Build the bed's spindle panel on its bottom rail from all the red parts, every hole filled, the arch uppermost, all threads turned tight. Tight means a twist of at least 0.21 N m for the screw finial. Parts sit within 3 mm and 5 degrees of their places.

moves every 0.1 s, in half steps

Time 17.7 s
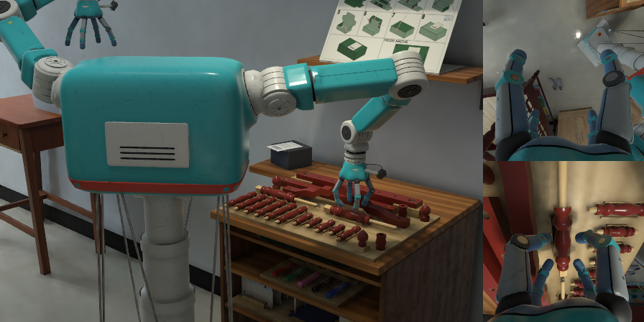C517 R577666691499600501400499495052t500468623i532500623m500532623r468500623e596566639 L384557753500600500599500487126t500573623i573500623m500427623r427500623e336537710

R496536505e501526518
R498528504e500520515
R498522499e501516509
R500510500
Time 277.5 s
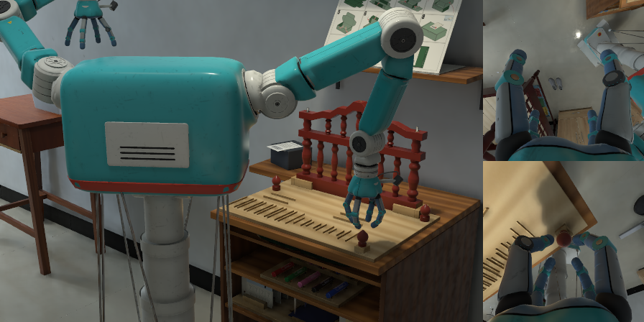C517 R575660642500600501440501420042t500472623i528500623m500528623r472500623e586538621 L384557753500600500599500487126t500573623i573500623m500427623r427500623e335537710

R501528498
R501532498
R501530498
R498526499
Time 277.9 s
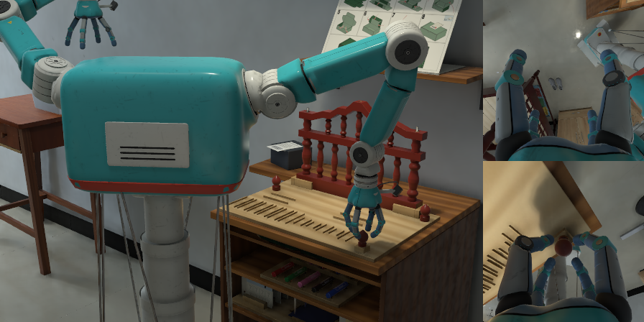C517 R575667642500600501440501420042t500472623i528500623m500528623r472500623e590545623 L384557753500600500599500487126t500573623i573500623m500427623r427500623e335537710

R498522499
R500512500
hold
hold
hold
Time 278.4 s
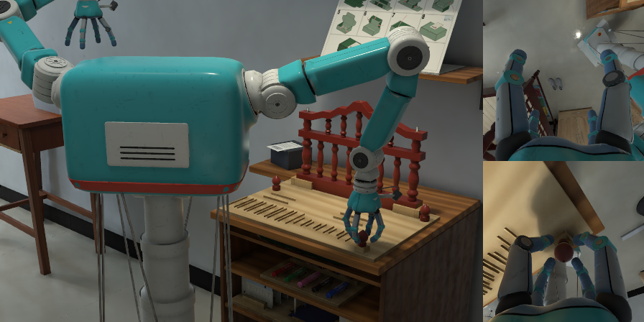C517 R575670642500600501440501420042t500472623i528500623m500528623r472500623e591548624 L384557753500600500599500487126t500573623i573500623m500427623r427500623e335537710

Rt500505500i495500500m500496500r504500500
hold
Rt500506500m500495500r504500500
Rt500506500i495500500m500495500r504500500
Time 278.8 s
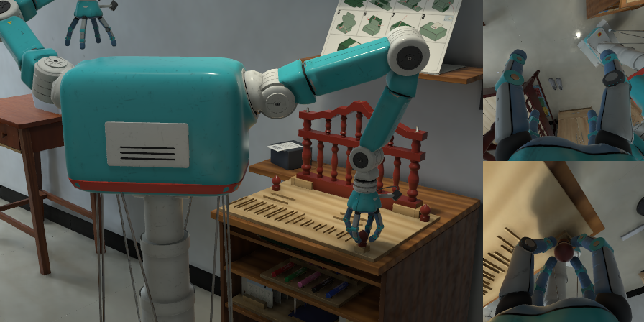C517 R575670642500600501440501420033t500478623i523500623m500524623r476500623e591548624 L384557753500600500599500487126t500573623i573500623m500427623r427500623e335537710

Rt500505500i495500500m500495500r504500500
Rt500505500i495500500m500495500r504500500
Rt500501500i495500500m500499500r505500500
Ri500500499m500501500r505500500
Rt500505498i495500498m500494498r504500498
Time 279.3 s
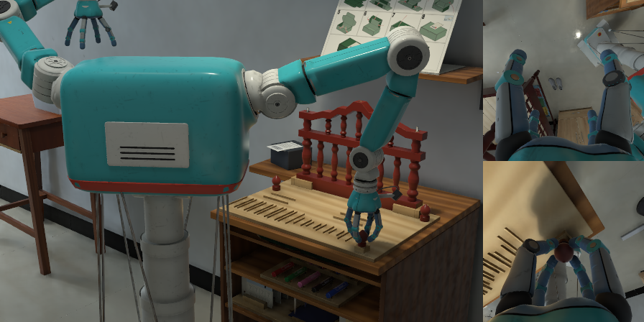C517 R575670642500600501440501420029t500480624i520500624m500522624r479500624e591548624 L384557753500600500599500487126t500573623i573500623m500427623r427500623e335537710

Rt500511495i487500494m500486494r511500495
Rt500514493i481500491m500480491r516500491
Rt500511495i485500493m500485493r513500494
R499492497i486500494
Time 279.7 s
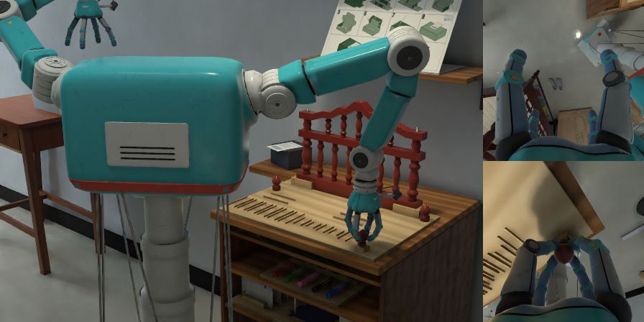C517 R575670642500600501440501420024t500482623i519500623m500520623r481500622e591548624 L384557753500600500599500487126t500573623i573500623m500427623r427500623e335537710

R501478498r512500495
R500462500
R498450499
R499450497
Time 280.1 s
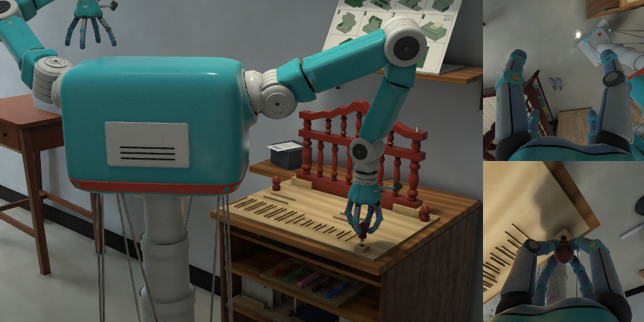C517 R575664642500600501440501420025t500482623i519500623m500520623r481500622e588541622 L384557753500600500599500487126t500573623i573500623m500427623r427500623e335537710

R501460498
R500476500e488478493
R500490500e497494492
R500496500
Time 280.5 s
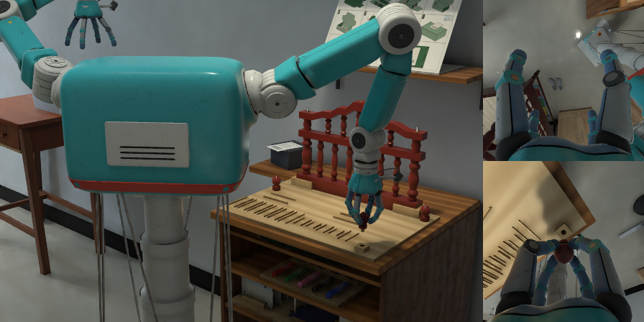C517 R575658642500600501440501420025t500482623i519500623m500520623r481500622e585535621 L384557753500600500599500487126t500573623i573500623m500427623r427500623e335537710

hold
hold
R504494521
R511488546500504500500
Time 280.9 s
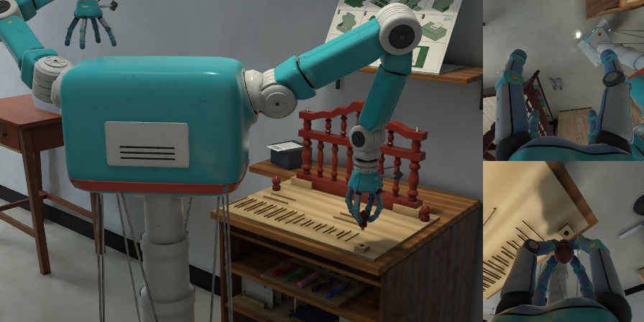C517 R576657645500600501440501420025t500482623i519500623m500520623r481500622e585535621 L384557753500600500599500487126t500573623i573500623m500427623r427500623e335537710

R516484572500506500500
R518480588500506500500
R518478598500506500500
R518476603500508500500
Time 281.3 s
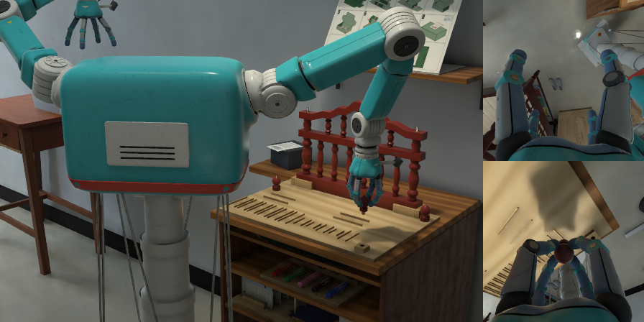C517 R580653664500600500436500423025t500482623i519500623m500520623r481500622e587539624 L384557753500600500599500487126t500573623i573500623m500427623r427500623e335537710

R518472603502508501500
R516468602502508501500
R513458599500508500500
R511448593500510500500
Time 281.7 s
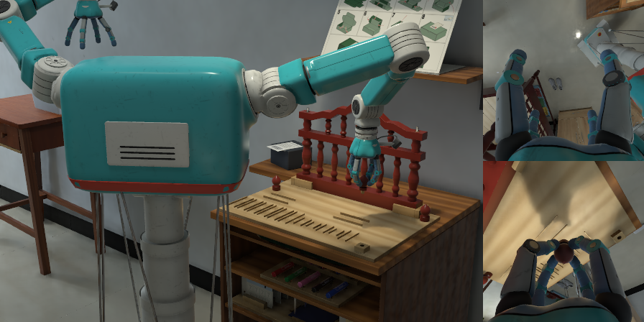C517 R583647684500600501432500427025t500482623i519500623m500520623r481500622e591547628 L384557753500600500599500487126t500573623i573500623m500427623r427500623e335537710

R506436585501510498500
R500426578501508498500
R495416569500508500500
R492410562500508500500
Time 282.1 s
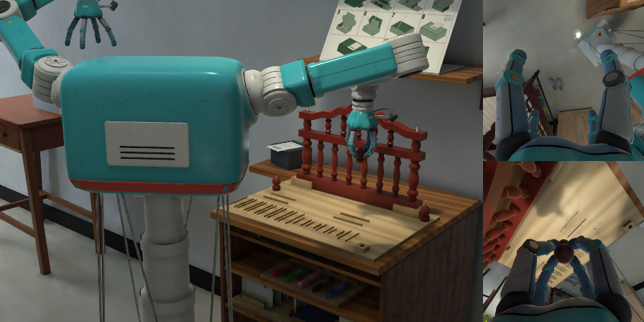C517 R583629703500600501427500432025t500482623i519500623m500520623r481500622e593552633 L384557753500600500599500487126t500573623i573500623m500427623r427500623e335537710

R490406554500508500500
R488404549500508500500
R486402548500508500500
R486402548500508500500t500510496m501486494e499510549
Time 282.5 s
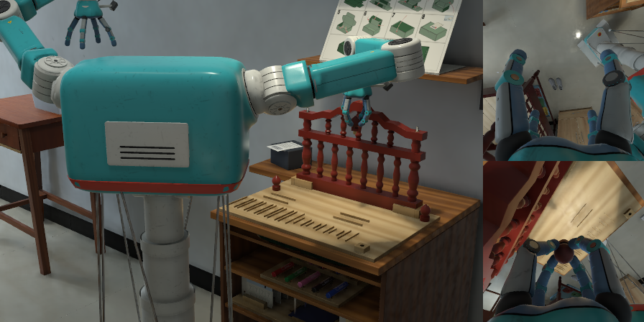C517 R580608714500600501423500437025t500482623i519500623m500520623r481500622e594556640 L384557753500600500599500487126t500573623i573500623m500427623r427500623e335537710

R486404548500508500500m501486494
R488406549500508500500m501486494
R502416557500508500500t500510495i485500493m501485493r513500494
R519430569500508500500m501485493e480498580
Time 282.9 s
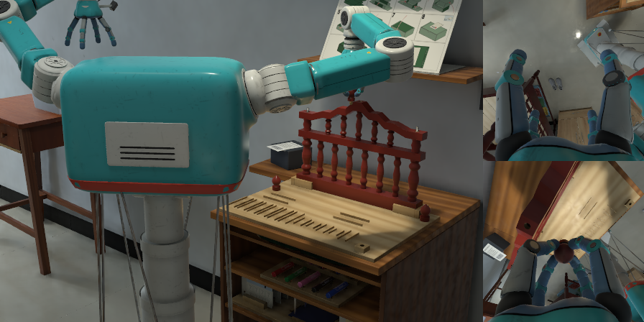C517 R579591724500600501419500441025t500482623i519500623m500520623r481500622e593558655 L384557753500600500599500487126t500573623i573500623m500427623r427500623e335537710

R539462573501508498500t500511495i484500493m501484493r514500494e476492572
R549492566501508498500t500512494i482500491m501482491r516500492
R539514542t500514493i481500490m501480490r518500491
R524522521501502498500m501480490
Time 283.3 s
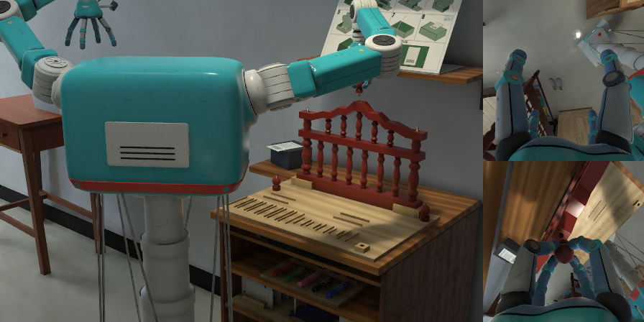C517 R588588738500600500417500445024t500483623i519500623m500520623r481500622e588558668 L384557754500600500599500487126t500573623i573500623m500427623r427500623e335537710

R510516506m501480490
Rm502481490
Rm502481490
Rm502481490
Rm502481490
Rm502481490
Rm502481491
R499496497m502481491
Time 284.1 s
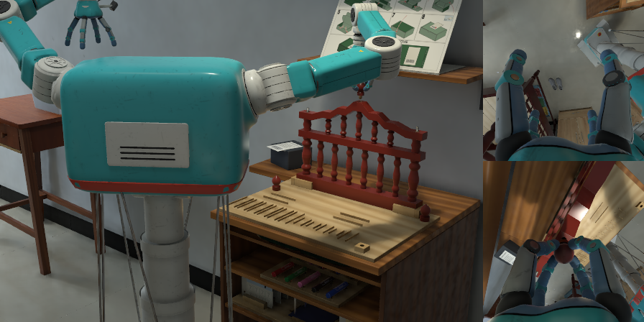C517 R589590738500600501416501445024t500483623i519500623m500520623r481500622e588559669 L384557754500600500599500487126t500573623i573500623m500427623r427500623e335537710

Rm502481491
Rm502481490
Rm502481490
Rm502481490
R499500497m502481491
R499504497m502481491
R500506500499500502500m502481491
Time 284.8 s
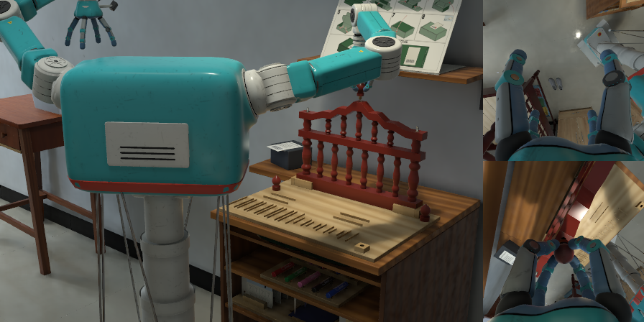C517 R588591738500600501416501445024t500483623i519500623m500520623r481500622e588559668 L384557754500600500599500487126t500573623i573500623m500427623r427500623e335537710

R500506500m502481491
R498506499m502481491
R499506497m502481491
R501506498m502481491
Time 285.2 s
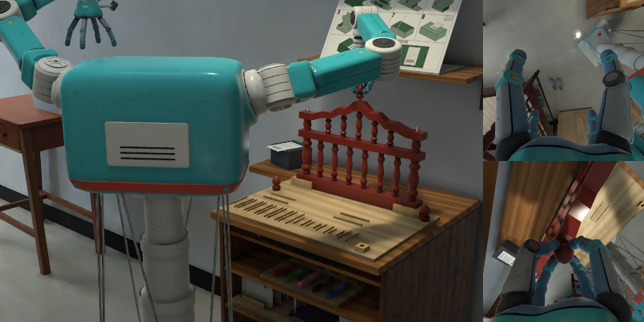C517 R588592739500600500416500445024t500483623i519500623m500520623r481500622e588560669 L384557754500600500599500487126t500573623i573500623m500427623r427500623e335537710

R501506498m502481491
R501506498m502481491
R499506497m502481491
Rm502481491
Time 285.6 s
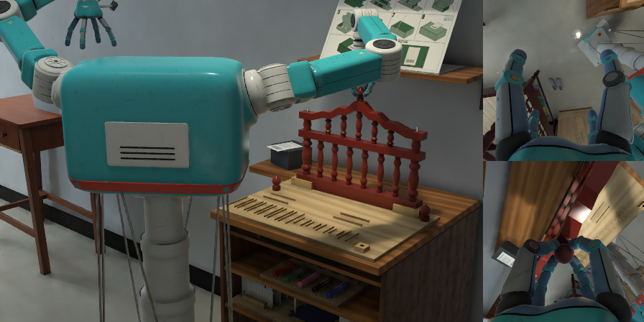C517 R589594739500600500416500445024t500483623i519500623m500520623r481500622e589560668 L384557754500600500599500487126t500573623i573500623m500427623r427500623e335537710

Rm502481491
R501498498m502481491
Rm502481491
Rm502481491
Rt500507497i490500496m501490496r509500496
Rt500499500i499500500m500499500r501500500
Rt500498500i501500500m500501500r499500500
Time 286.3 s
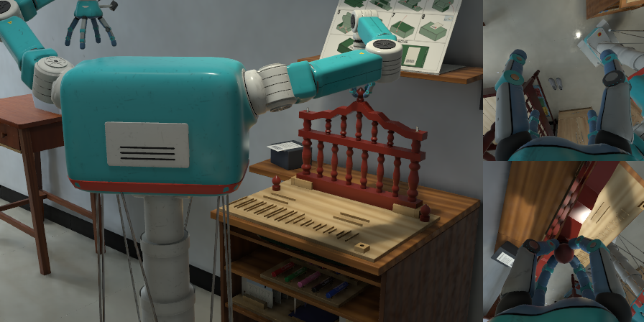C517 R589595738500600500416500445026t500481623i520500623m500521623r480500623e589560668 L384557754500600500599500487126t500573623i573500623m500427623r427500623e335537710

Rt500497500i503500500m500502500r497500500
Rt500497500i503500500m500503500r497500500
Rt500492500i508500500m500508500r492500500
Ri506500500m500507500r493500500
